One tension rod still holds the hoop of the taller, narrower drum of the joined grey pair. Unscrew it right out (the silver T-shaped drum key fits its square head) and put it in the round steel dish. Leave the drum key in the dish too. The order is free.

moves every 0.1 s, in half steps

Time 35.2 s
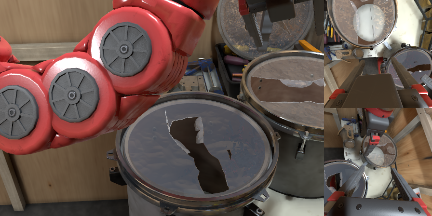C537 R550567390539579547592467479080e494541329 L544583419500600500506500400080e496514431

R496498499 L498498500
L501502504496498499500
L503508513490496498500
R499498498e501504502 L509518531481494495500e500518551
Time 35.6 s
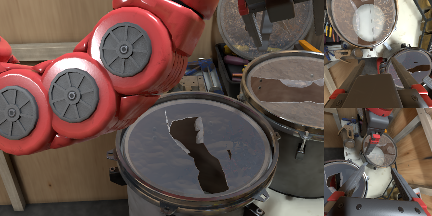C537 R550568390539579547592467479080e494541329 L545584419500600498507498400080e496515432

Re501502502 L515526549468490495500e501522576
Re501504502 L518534562461486491500e494536595
Re501502502 L521538569460484488500e486540604
Re502502500 L520540571461482483500e474550601
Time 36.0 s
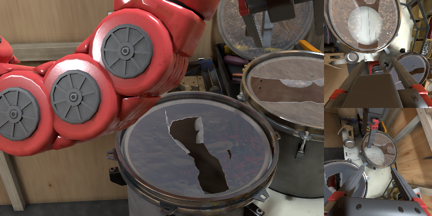C537 R550568390539579547592467479080e494542329 L549590430506597476514476404080e495520446

L516540570462482479500e465566597
L516538572463480475500e455582588
L512538571466480471500
L506540571470480470500
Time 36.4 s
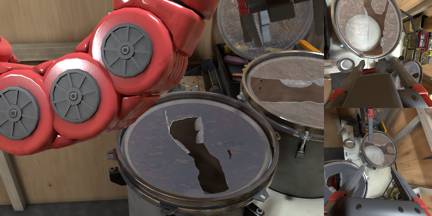C537 R550568390539579547592467479080e494541329 L552596440519590460519457412080e489531461

L504538571473478467500e438614547
L495540573480478464500e432628519
L482544576486476464500
L466548574498476467500
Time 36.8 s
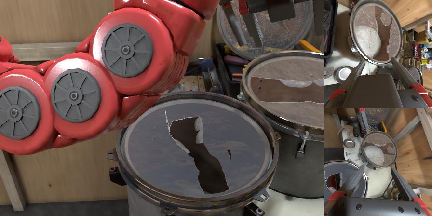C537 R550568390539579547592467479080e494541329 L551604454543577453519441421080e478551466

L454546565506476473500
L447544557516478477500e458580418
Re500500502 L437550551525478483500e469560398
L426560542532478487500e476554385
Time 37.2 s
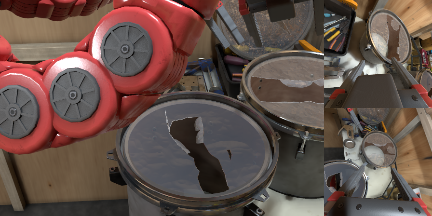C537 R550568390539579547592467479080e494541329 L543611465559573467521446419080e469566454

L416580523538482495500
L414598500541488501500
L419610477542496506500
L427614462541500510500
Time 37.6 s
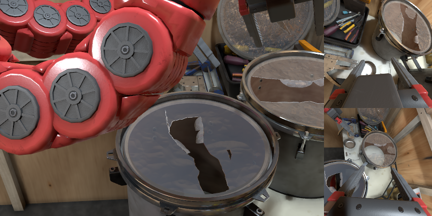C537 R550568390539579547592467479080e494541329 L530627465562578487526465410080e464578433

L434612449539506509500
L436612440535510508500
L439608434534514506500e438560399
L440606430532518505500e434556406
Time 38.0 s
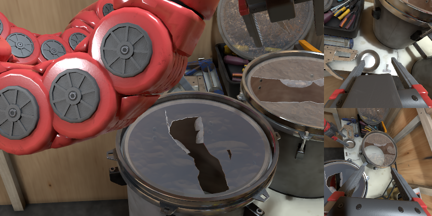C537 R550568390539579547592467479080e494541329 L519646456558581499522484404080e455589416

L439604426528522504500e429552417
L441598429524524502500e426552431
L447584436520522501500e434544448
L459564449514518501500
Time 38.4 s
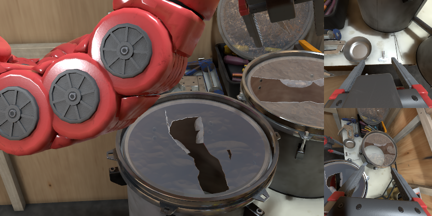C537 R550568390539579547592467479080e494541329 L511660446558582503510496401080e443598404

L471540466508512502500
hold
hold
hold
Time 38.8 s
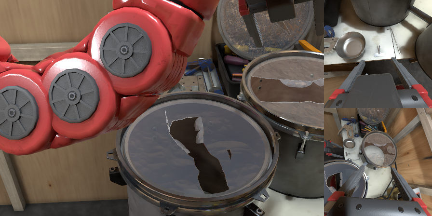C537 R550568390539579547592467479080e494541329 L508666442557582503505500400080e439600401

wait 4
L498496500
hold
hold
hold
L517510496500500498476
L534524494
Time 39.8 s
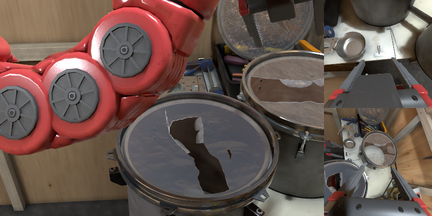C537 R550568390539579547592467479080e494541329 L509666442557582503505500400074e439600401

L543530494500502500500
L538528497
L528524496
L517520498
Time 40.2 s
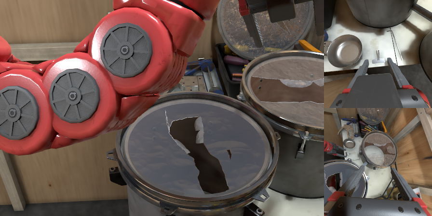C537 R550568390539579547592467479080e494541329 L515671441557582502504500400056e443602404

L507514497
hold
hold
hold
hold
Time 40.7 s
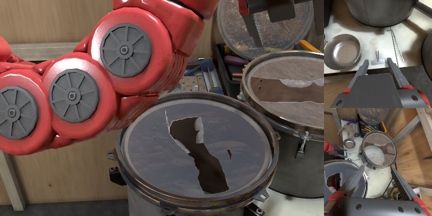C537 R550568390539579547592467479080e494541329 L516674441557582502504500400056e443603405

hold
L502500500
L504502501
L504504501
L502504500
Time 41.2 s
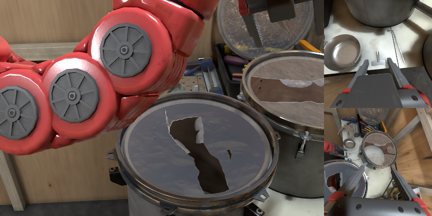C537 R550568390539579547592467479080e494541329 L517674441557582502504500400056e444603406

L499504498
hold
hold
L499500498500500500460
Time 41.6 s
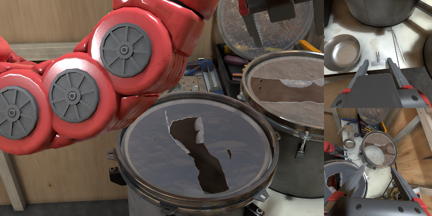C537 R550568390539579547592467479080e494541329 L517675441557582502504500400056e444603406

L498500500500500500460
L498500500500500500460
L498500500500500500460
L499500498500500500490
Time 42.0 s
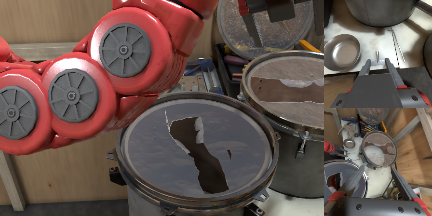C537 R550568390539579547592467479080e494541329 L517675441557582503504500400043e444603406

L499500498500500500490
L499500498500500500490
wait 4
R498492500 L499496498
R498480500e500482502 L498482500e506480501
R498462500e500464502 L500462500e506462501
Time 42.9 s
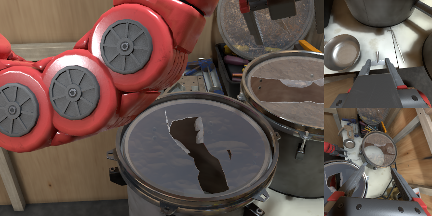C537 R550566390539579547592467479080e494541329 L517673441557582503504500400043e444603405

R496446499e500448502 L500444502e506446501
R496440499e501444502 L498440500e504444501
R496444499e500448502 L498444500e501446502
R498458500e500462502 L500460500e501460504
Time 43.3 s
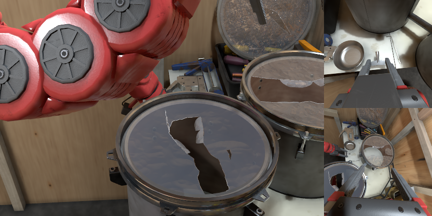C537 R550557390539579547592467479080e494532329 L517664441557582503504500400043e444593405

L500478500
hold
hold
hold
hold
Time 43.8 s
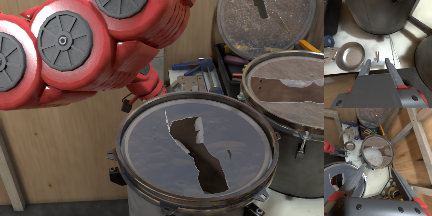C537 R550555390539579547592467479080e494529329 L517663441557582503504500400043e444591406

L497492497497498493500
L495488497495494486500
L491480496491488477500
L486474497487484470500
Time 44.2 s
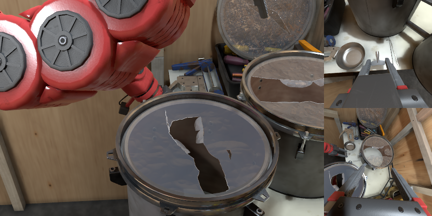C537 R550555390539579547592467479080e494529329 L517661440564577502508496400043e441592404

L483468494479484466500
L481466493473488465500
L481462493466492469500
L480462491461498474500
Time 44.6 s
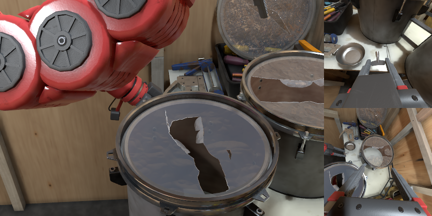C537 R550555390539579547592467479080e494529329 L513655439577564496513478403043e434594404

L480462489458502480500
L480462487454504485500
L478462487453506491500
L476460488453508497500
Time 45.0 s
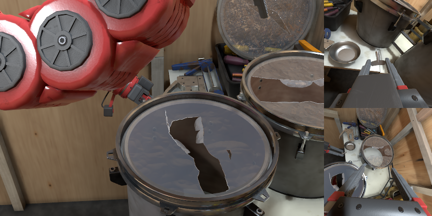C537 R550555390539579547592467479080e494529329 L510649438581555480510454412043e431596409

L476458488452508501500
L476458490452508505500
L476458490452506511500
L475458492453506516500e523484553
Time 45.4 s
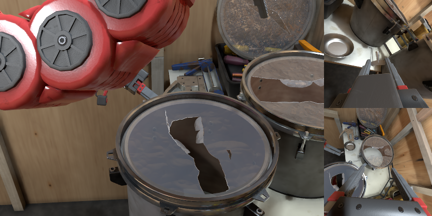C537 R550555390539579547592467479080e494529329 L507643435579550464509432427043e432595417

L476456490455506518500e523482549
L476456490456506520500e517484551
L476456488457506525500e507488549
L476456488459504527500e498492551
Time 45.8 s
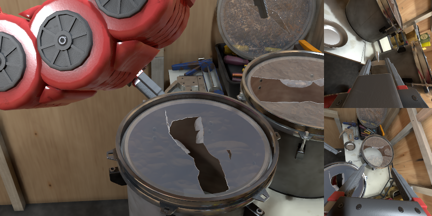C537 R550555390539579547592467479080e494529329 L503636434573548452515420443043e435592424

L477456486460504530500e479502553
L478454489464502532500e465506560
L478454487465502535500e460504565
L479452485467500535500e463498563
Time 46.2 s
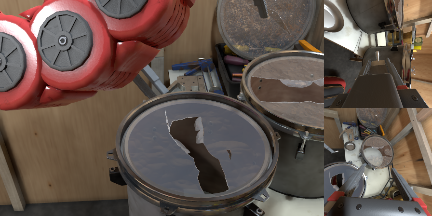C537 R550555390539579547592467479080e494529329 L499628432562550439533413463043e430593432

L479452485467500535500e470492565
L479452483469498536500e477486562
L480452481471498536500e482482559
L482452481472498539500e489478557
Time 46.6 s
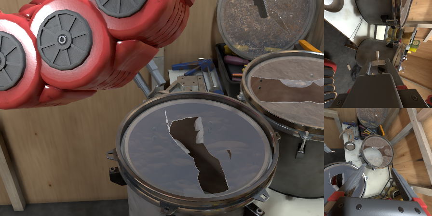C537 R550555390539579547592467479080e494529329 L497622430553550432549416476043e425591442

L482454479474496539500e495476554
L483454477476496542500e501474549
L483454475476496542500e504472546
R497498497 L484454474478496542500e508472543
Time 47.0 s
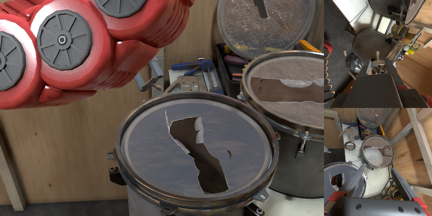C537 R550555390539579547592467479080e494529329 L494613426542552425570429490043e424587450

L486456474478496542500e511472540
L487456470480496542500e516472535
L489456467480494542500e519472531
L488458464482494543500e521472525
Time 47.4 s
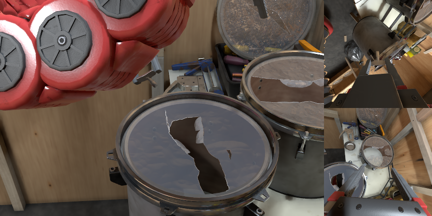C537 R550555390539579547592467479080e494529329 L492606421531552420586448500043e426582457

L491460461482494543500e524476520
L492462457482496543500e529478517
L495464452482498543500e536480513
L496464448482500543500e541482510
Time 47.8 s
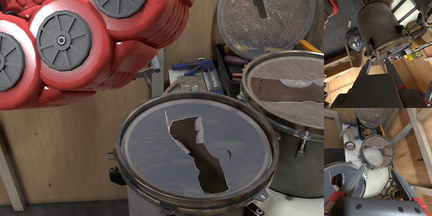C537 R550555390539579547592467479080e494529329 L491601414520550415596472506043e430578460

L498466446482502543500e548482507
L498468446482504541500e551484504
L501474453484506533500e547488501
L499480463488504526500e537492499
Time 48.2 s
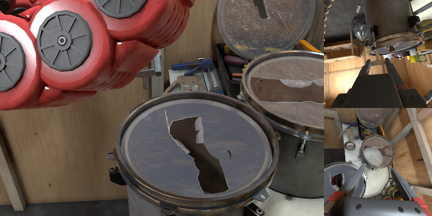C537 R550555390539579547592467479080e494529329 L491596406507544410600495505043e438575460

L500488475e523496497
L497492487496500507500
hold
hold
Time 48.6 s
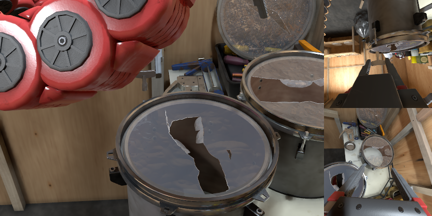C537 R550555390539579547592467479080e494529329 L491595404505542409600500505043e440575460

hold
hold
L495510495508500492500e489492502
L490520491518500484500e472482504
L486526490523500479500e464474506
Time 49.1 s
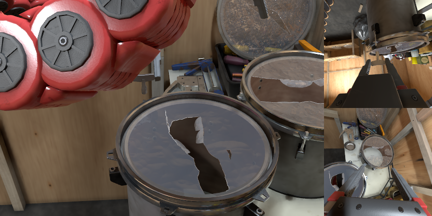C537 R550555390539579547592467479080e494529329 L490597403507547412600495505043e438574460

L488524491522500478500e466474504
L491520494516500485500e479480503
L497514495
L497510497
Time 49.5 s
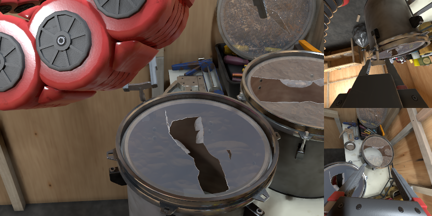C537 R550555390539579547592467479080e494529329 L489601402511554416599486504043e433570461

hold
L498504500
hold
hold
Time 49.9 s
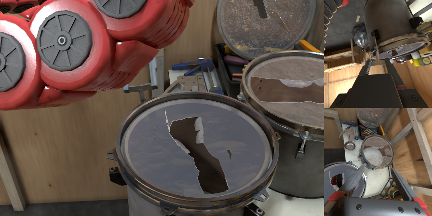C537 R550555390539579547592467479080e494529329 L489602402511553416599486504043e432570461

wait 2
L500500500
L500498500
L501498502
L503498503
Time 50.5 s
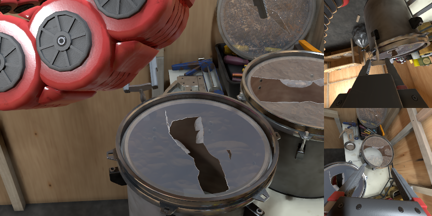C537 R550555390539579547592467479080e494529329 L489602402511554416599486504043e433570461

L503498505
L503500505e507492506
Le504488507
L501502504500500500500
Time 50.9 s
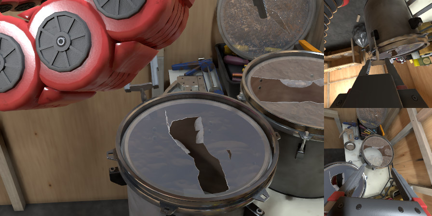C537 R550555390539579547592467479080e494529329 L490602403510553416599486504043e433569462

L501504504495500505500
L501504502489500510500
hold
L500500500495498505500
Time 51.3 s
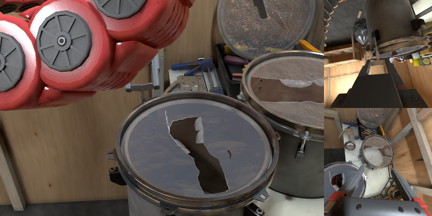C537 R550555390539579547592467479080e494529329 L490602403508549413600491504043e435571462

hold
hold
L500502500495500505500e508498502
L500504500489500510500e516500502
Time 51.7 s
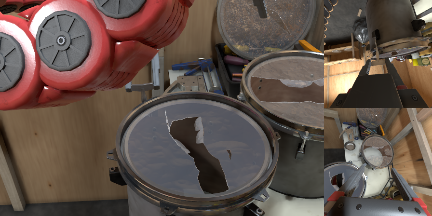C537 R550555390539579547592467479080e494529329 L490602403508548413600492505043e436571462

L502506500487500511500
L502506499489500512500
L500506498
L499506498
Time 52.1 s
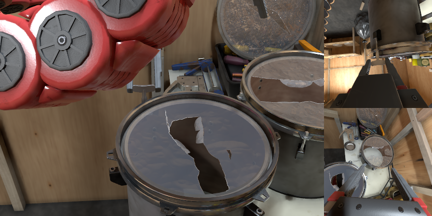C537 R550555390539579547592467479080e494529329 L491603404504542409600500504043e439572462

hold
R499498498
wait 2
L499502498500498500515
hold
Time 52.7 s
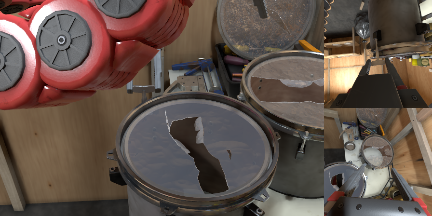C537 R550555390539579547592467479080e494529329 L491604404504542409600500505043e439572461

hold
hold
hold
hold
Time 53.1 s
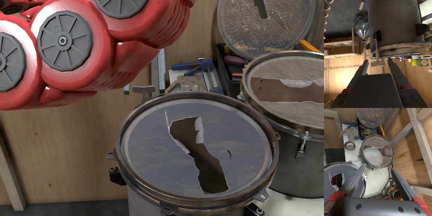C537 R550555390539579547592467479080e494529329 L491604404505542409600500505058e438573461

L498496500508500500500
L499496498522498501500
L499496498534498502500
L497498495540496503500
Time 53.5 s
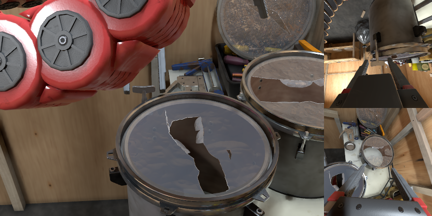C537 R550555390539579547592467479080e494529329 L491604404505551414600500506058e438569462

L497498497542494504500e498452501
L499498498542490504500
L498496500542490504500e506462493
L498496500540490503500e511466490
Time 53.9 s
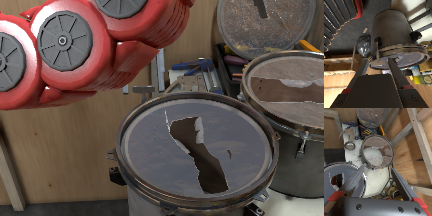C537 R550555390539579547592467479080e494529329 L491604403507573432599500511058e437560462

L500498500541492501500e518472486
L498498500541496499500e525474481
L498498500542502496500e535480475
L500498500541508493500
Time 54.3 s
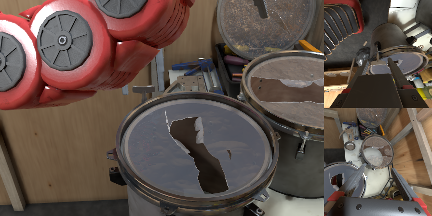C537 R550555390539579547592467479080e494529329 L491604403509586449599497513058e441555459

L502498500539514493500
L500498500538520495500
L500498500536524496500
L498498500535526498500
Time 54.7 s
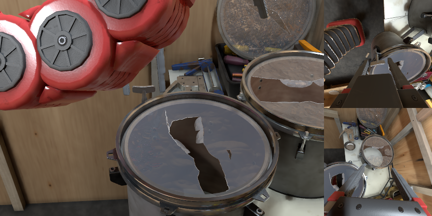C537 R550555390539579547592467479080e494529329 L491604404508595471600491500058e448550455

L498500500535528500500
L497500497533530502500
L499498498530532503500
L496498499530534505500
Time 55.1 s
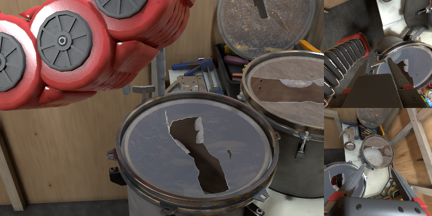C537 R550555390539579547592467479080e494529329 L491605403504599488598494481058e456547449

L498498500524552502500
L496500499517582498500
L498500500509612496500e513488489
L496498499505628495500
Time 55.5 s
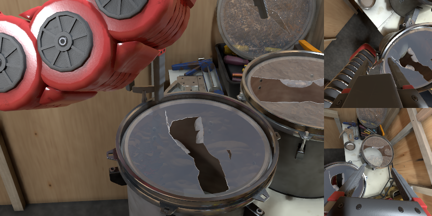C537 R550555390539579547592467479080e494529329 L491605403502600496577496437058e460545444

L498496500503634497500
L496498499503636497500
L498498500503638497500
L499498498501638494500e500498500
